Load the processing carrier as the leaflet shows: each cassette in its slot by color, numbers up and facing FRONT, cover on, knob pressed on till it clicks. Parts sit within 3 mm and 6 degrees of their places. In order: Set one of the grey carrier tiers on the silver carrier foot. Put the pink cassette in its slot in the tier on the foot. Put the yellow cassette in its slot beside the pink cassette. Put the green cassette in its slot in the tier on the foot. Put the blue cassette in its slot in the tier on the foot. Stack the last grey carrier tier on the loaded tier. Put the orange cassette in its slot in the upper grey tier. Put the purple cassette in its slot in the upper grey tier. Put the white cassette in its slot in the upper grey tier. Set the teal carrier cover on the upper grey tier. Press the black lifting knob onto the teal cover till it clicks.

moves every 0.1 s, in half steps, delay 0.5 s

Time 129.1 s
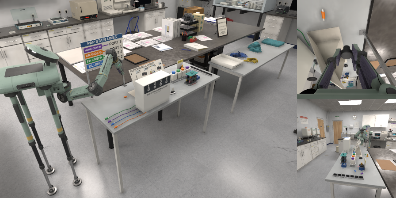C533 R431721707530591528446492584028e387714617

hold
B500498496
B500494489
B500489481
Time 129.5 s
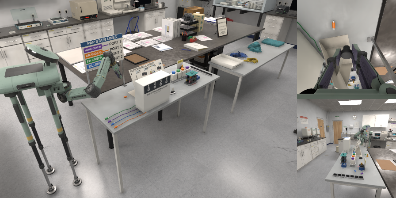C533 R428726699533592519450500587028e385714612

B500485473
B500481465
B500477458
B500473451
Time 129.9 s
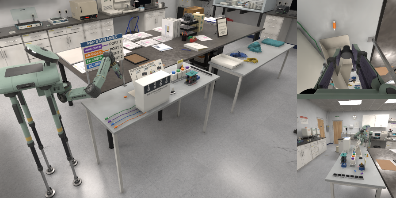C533 R429726698533592519451500587028e385714612

B500470445
B499467439
B499465435
B499462429
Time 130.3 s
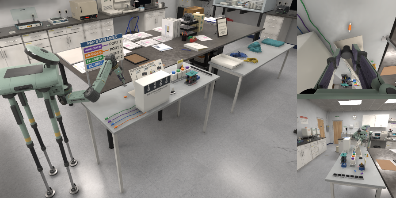C533 R437726677535592516458500591028e386714597

B499460426
B498458424
B498456419
B498457420
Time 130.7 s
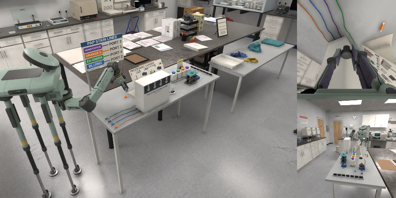C533 R449726634537592510474500597028e385714566

B498455417
B498455417
B498456419
B498458422
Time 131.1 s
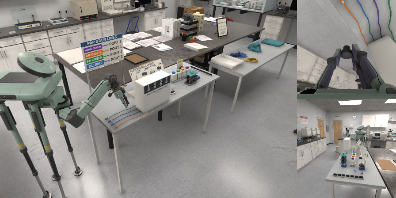C533 R452726575538592502496500600028e374714523

B499458423
B499460426
B499462429
B499465434
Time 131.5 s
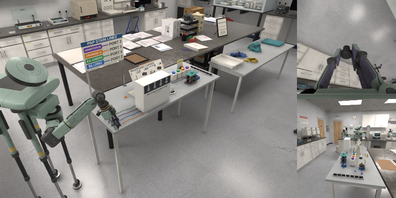C533 R440726511537592493521499598028e353714481

B499467439
B499470446
B500474453
B500478459
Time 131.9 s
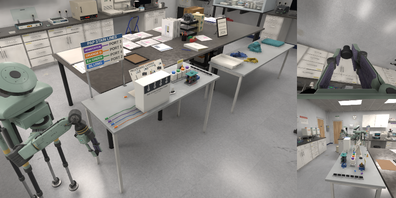C533 R416726457535592484542500591028e323714446

B500482465
B500486473
B501490481
B501494490
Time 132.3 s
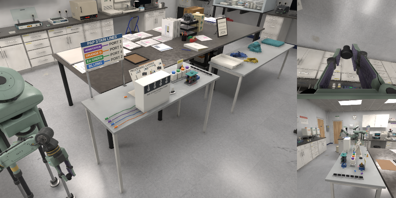C533 R389726420532592478557499582028e294714424

hold
hold
hold
hold
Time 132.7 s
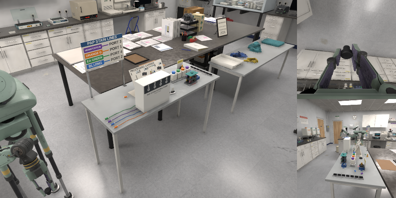C533 R371726402529592475565499576028e276714414

hold
B501500501
B504499504
B510498508
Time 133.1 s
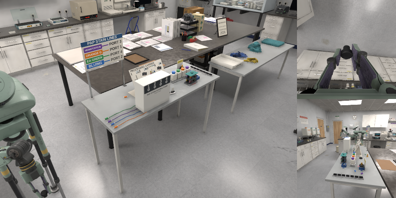C533 R370726400529592475566500575028e273714413

B516496513
B522495517
B527494522
B533493527
B539492532
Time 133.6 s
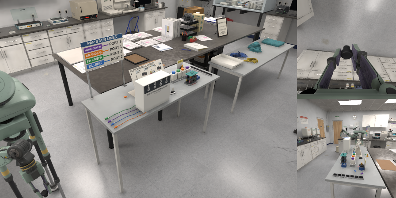C533 R371726400529592475566500575028e274714412

B544491536
B548491539
B553490543
B556489546
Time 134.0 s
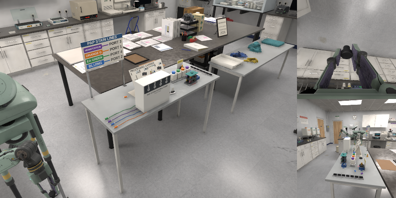C533 R382726398530592476562500579028e285714406

B560488550
B563488552
B565488553
B569488556
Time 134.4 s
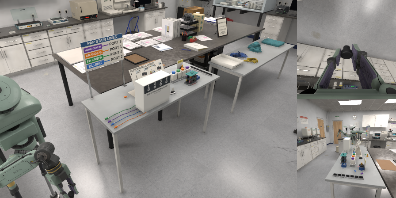C533 R406726398533592480553500585028e309714396

B571488558
B572487559
B574487561
B574487560
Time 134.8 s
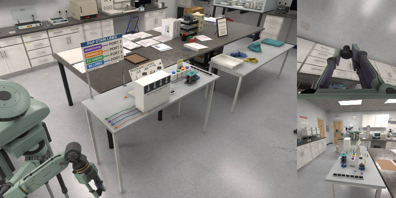C533 R444726402535592485539500592028e353714383

B575487561
B574486560
B571487558
B570487557
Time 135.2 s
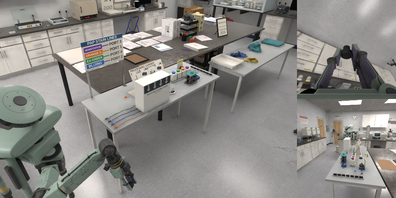C533 R477726412537592491524500597028e386714379

B569488557
B567488555
B563488552
B560488549
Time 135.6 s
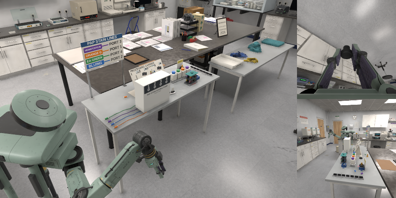C533 R516726429538593498506500600028e431714381

B556489545
B552490543
B548491540
B542492535
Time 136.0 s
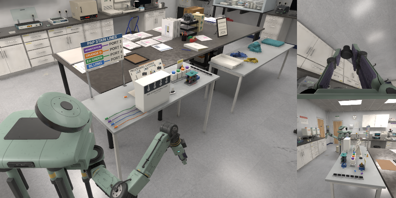C533 R547726451538593504490500599028e472714390

B538492531
B533493527
B528494522
B522495518
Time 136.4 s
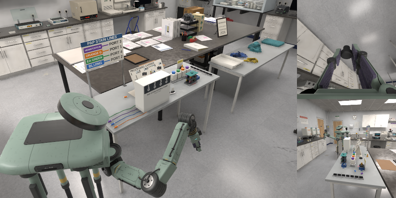C533 R570726474537592509476500597028e505714402

B515496513
B509498508
hold
B504499503
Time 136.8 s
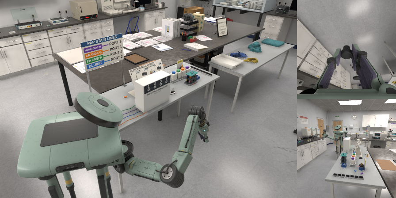C533 R584726491536592513467500594028e525714413

B508498507
B515497512
B521496517
B527494522
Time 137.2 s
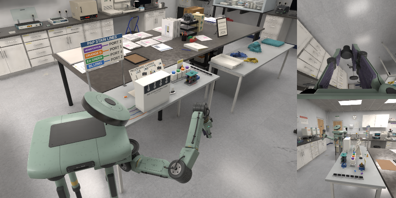C533 R590726499535592514463500593028e534714419

B532493526
B537492530
B542491535
B547490539
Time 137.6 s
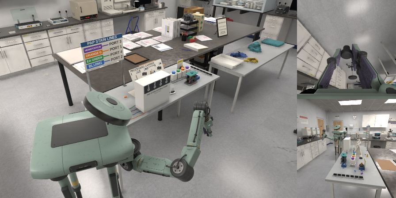C533 R592726502535592515461500592028e538714421

B553490543
B556490546
B560489549
B563488552
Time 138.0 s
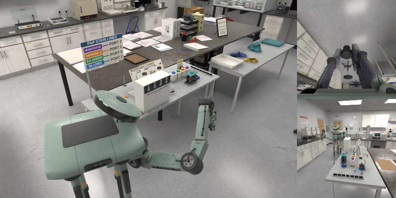C533 R601726517534592518454500589028e553714432

B566488554
B569488557
B570487557
B570487558
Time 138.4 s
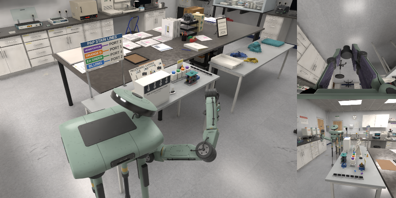C533 R613726543531592522443500582028e576714453

B573487561
B575487561
B574487560
B573487560
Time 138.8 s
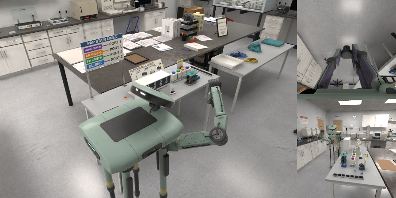C533 R624726579527592527431500572028e602714484

B573487560
B571487558
B570487557
B565488554
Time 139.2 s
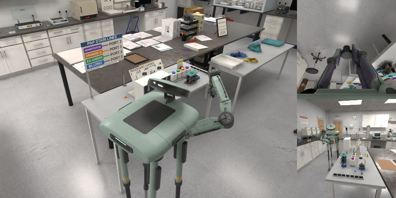C533 R629726620522592531419500559028e624714522

B562489551
B559489549
B555489546
B553490544
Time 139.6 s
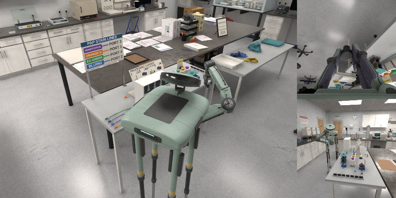C533 R626726660517592535410500543028e639714564

B547491539
B542492534
B537492531
B532493526
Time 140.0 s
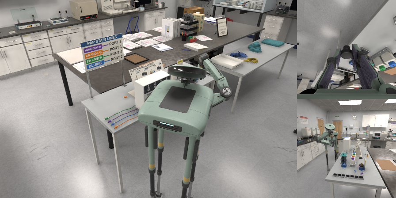C533 R618726695511592536404500529028e646714602

B526494521
B520496517
B515497513
B508498507
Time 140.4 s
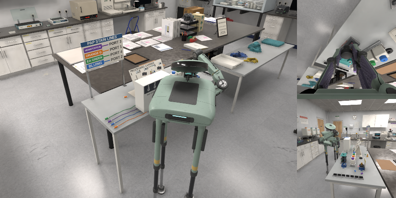C533 R608726721507592538402500517028e647714632

hold
hold
hold
hold
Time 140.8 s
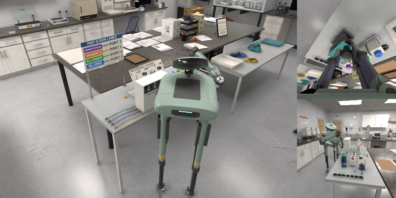C533 R602726735504592538401500511028e646714649

R517500521501508504500
R532500542504514507500
R543504562504518507500
R543506572500518502500e479494532
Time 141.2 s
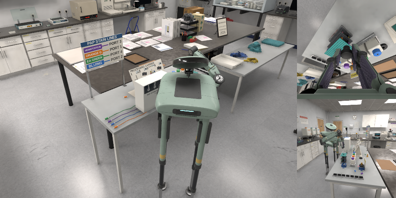C533 R600726737503592538400500509028e646714651

R537516573497518497500e469488542
R528526567496514491500e467492545
R514534542
R504534516
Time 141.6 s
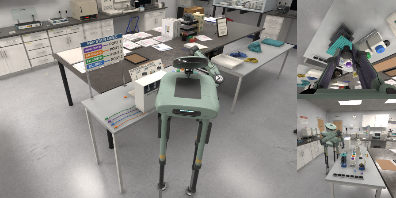C533 R604726741503592539401497515028e646715653

R500524500
R500512498
hold
hold
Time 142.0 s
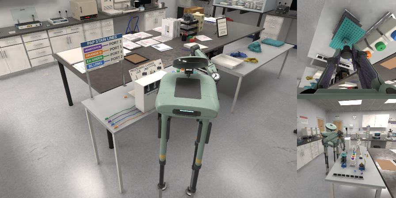C533 R611729756508593536404498527028e640714661

hold
R501508498500502500500
R501516496498504500500
R501520498
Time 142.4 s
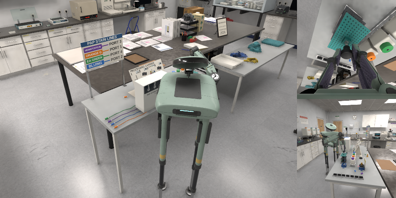C533 R612734758510593536404500527028e641716662

R500518500
R500520500
R500518500
R502520500500500500500
R502526501
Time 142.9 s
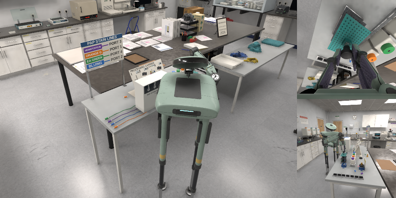C533 R612737758510593535404500529028e641718662

Re502502500
hold
hold
hold
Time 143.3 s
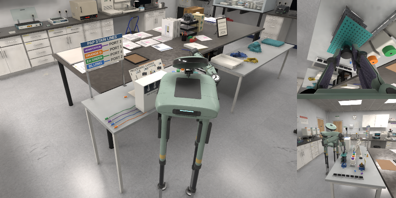C533 R612739758510593536404500529027e642719661

R503516503
R503508503
R503500503
R503494503
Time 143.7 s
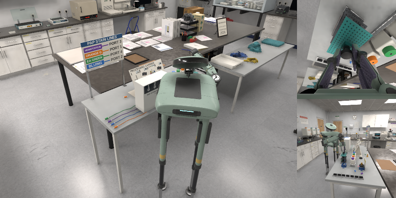C533 R612739757511592537404500529027e643718661

R502492501
hold
hold
R500492500502500500523
hold
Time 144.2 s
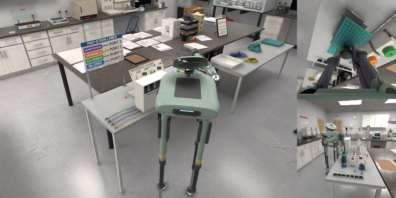C533 R612739757511593536404500528027e642718661

R500496500500500500500
hold
hold
hold
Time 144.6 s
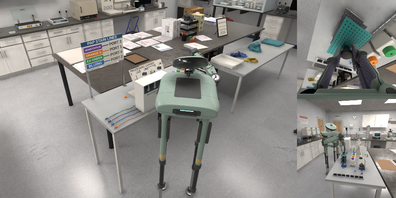C533 R612739758510593535404500529027e642718661

R500482498
R499454496
R493436479
R486442450e503468470
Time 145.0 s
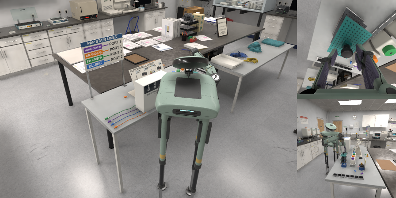C533 R612738758511593536404500529051e642718662

R481452428502498500500e516472453
R479458417e521480448
R478466421502500500500e518486455
R481474435e514490464
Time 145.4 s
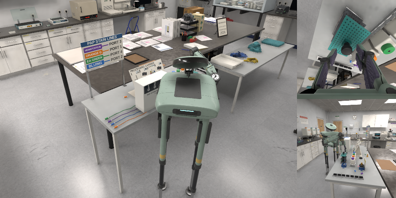C533 R612734757510593536404500529051e641716662

R488484456500500502500e509494475
R495494479
hold
hold
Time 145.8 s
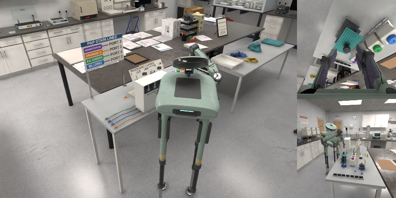C533 R608722744510592537404500528051e643710654

hold
hold
hold
hold
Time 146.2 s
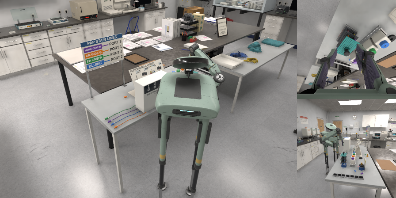C533 R606719734510592538404499528051e645709648

hold
hold
hold
hold
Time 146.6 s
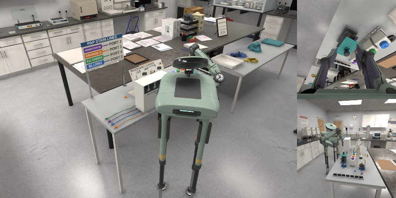C533 R606719734510592538404499528051e645709648

hold
hold
hold
hold
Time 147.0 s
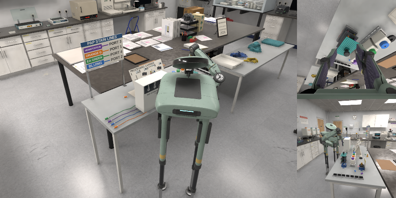C533 R606719734510592538404499528051e645709648

done
